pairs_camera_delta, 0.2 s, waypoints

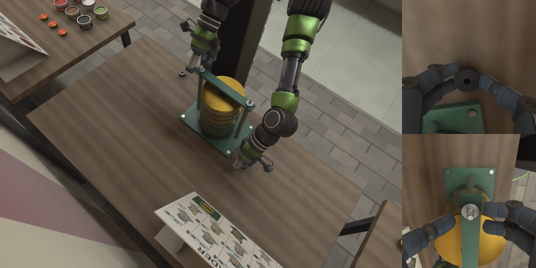R 3 -208 790, -6 46 89, 58 -70 40, 29, tips 0 -23 130, 12 24 131, -12 22 130. L 150 105 877, -5 46 89, -83 48 -30, 23, tips 0 19 145, 12 -19 146, -12 -21 146. Base. Camera 851, 6 -46 -89

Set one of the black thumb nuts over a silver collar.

R: position x=+1 y=-7 z=-14 rotation rx=+0.0 ry=+0.0 rz=+0.0 grip=-1 thumb thumb_x=+0 thumb_y=+0 thumb_z=+0 index index_x=+0 index_y=-2 index_z=+0 middle middle_x=+0 middle_y=+0 middle_z=+0 | L: position x=+0 y=+0 z=+0 grip=-15 thumb thumb_x=+0 thumb_y=-3 thumb_z=-1 index index_x=+0 index_y=+3 index_z=-1 middle middle_x=+0 middle_y=+3 middle_z=-1 | base forward=+0 left=+0 turn_left=+0.0
